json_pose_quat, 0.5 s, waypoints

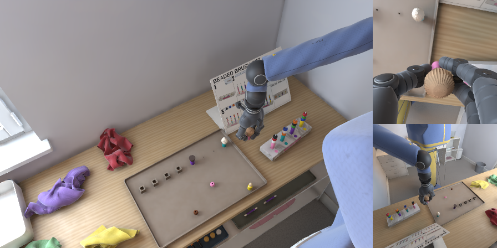R 608 -440 156, 2 -1 -100, -7 -100 0, 7, tips 0 -15 176, 15 16 178, -15 14 178. Base. Camera 133 215 1258, 50 -36 -79, -64 -77 -6
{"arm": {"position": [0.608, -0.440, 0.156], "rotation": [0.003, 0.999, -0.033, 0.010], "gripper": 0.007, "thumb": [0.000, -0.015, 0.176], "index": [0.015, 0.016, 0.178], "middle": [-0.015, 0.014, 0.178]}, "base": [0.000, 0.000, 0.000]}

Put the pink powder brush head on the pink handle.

{"arm": {"position": [0.546, -0.522, 0.193], "rotation": [0.007, 0.988, 0.152, 0.010], "gripper": 0.000, "thumb": [0.000, -0.008, 0.173], "index": [0.015, 0.010, 0.176], "middle": [-0.015, 0.009, 0.176]}}
